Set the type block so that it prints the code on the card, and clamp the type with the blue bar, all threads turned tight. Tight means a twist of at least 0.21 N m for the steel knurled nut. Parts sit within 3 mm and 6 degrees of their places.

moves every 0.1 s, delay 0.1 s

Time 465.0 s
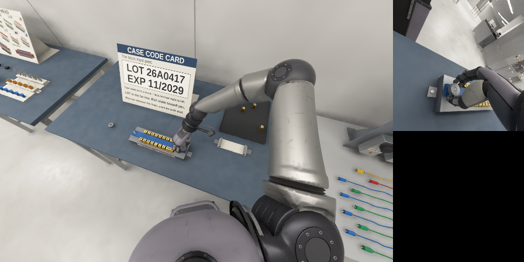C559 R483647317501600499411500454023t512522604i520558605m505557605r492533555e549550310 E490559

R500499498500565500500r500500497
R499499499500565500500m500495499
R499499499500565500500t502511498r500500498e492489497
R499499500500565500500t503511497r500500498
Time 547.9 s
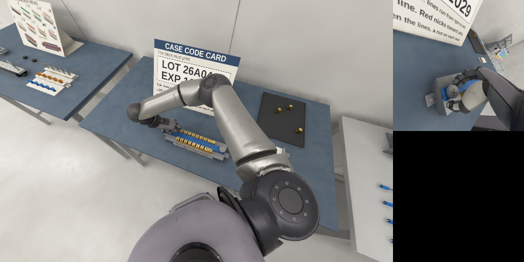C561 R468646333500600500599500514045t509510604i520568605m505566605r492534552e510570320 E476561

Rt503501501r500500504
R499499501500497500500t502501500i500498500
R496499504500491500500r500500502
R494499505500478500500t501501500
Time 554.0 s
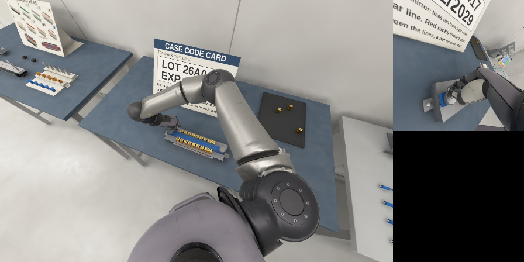C561 R469643334500600500597499523002t519531604i518545606m506548605r492534555e512567320 E476561

R500494499t495500501i502504500
R500496500t499502500i502504499
hold
hold
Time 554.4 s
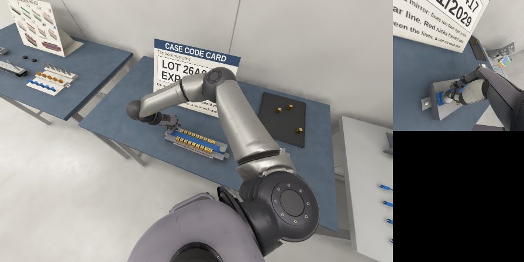C561 R469641335500600500597500524005t512530605i520546606m506548605r492534556e513566321 E476561

Ri500502500
hold
hold
Rt500494500i500505500m500506500
Rt500486500i500514500m500514500
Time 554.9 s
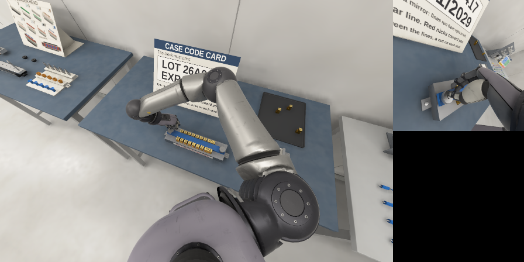C561 R469641335500600500597500524007t513530605i520549606m506549605r492534556e513566321 E476561

Rt500482500i500518500m500518500
hold
hold
hold
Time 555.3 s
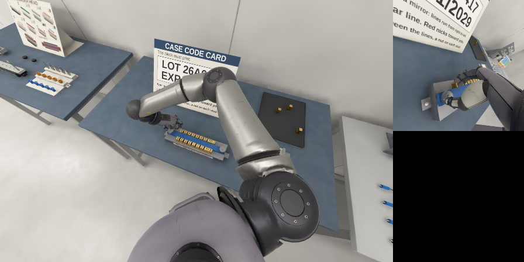C561 R469641335500600500597500524042t512512605i520567606m506567605r492534556e513566321 E476561

hold
Rt500499500
R498500498500498500500
R493501497500493500500
R489503496500484500500
R490502497500469500500
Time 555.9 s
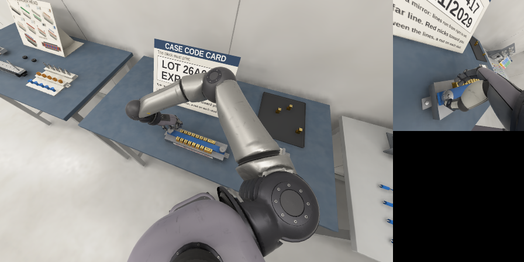C561 R468641334500600500596500528043t512512605i520567606m506567605r492534556e511566320 E476561

R495501498500455500500
R499499499500447500500
R501500499500449500500
R500503499500461500500
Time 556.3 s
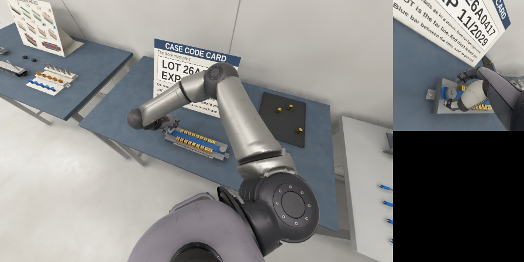C561 R466642334500600500568500574043t512512605i520567606m506567605r492534556e516560321 E476561

R500506498500476500500
R499508499500489500500
R499508499
R500507499
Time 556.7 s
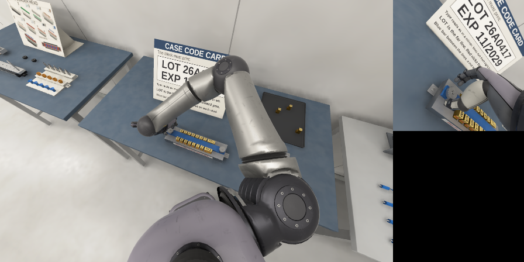C561 R466645334500600500543500590043t512512605i520567606m506567605r492534556e518559321 E476561

R500504499
hold
hold
R499500499
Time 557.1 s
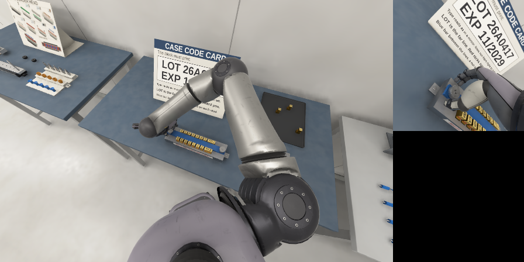C561 R466646334500600500544500590043t512512605i520567606m506567605r492534556e518560321 E476561

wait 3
R500499499
hold
R501499500
R501499501
R501499501
R501499501
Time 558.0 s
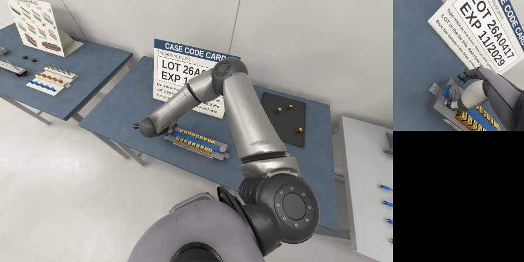C561 R467646334500600500544500590043t512512605i520567606m506567605r492534556e518560322 E476561

hold
hold
R500499499t500501500i500499500m500499500
Rt500505500i500495500m500495500
hold
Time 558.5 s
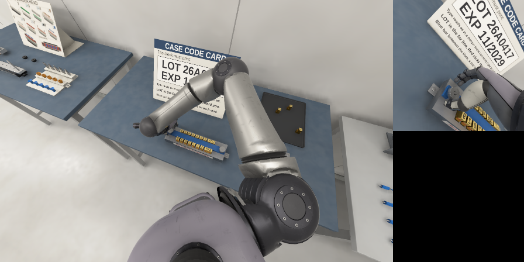C561 R467646335500600500544500590041t512513605i520566606m506566605r492534556e518560322 E476561

Rt500505500i500494500m500495500
Rt500505500i500494500m500495500
Rt500499500i500494500m500495500
Rt500499500i500494500m500495500
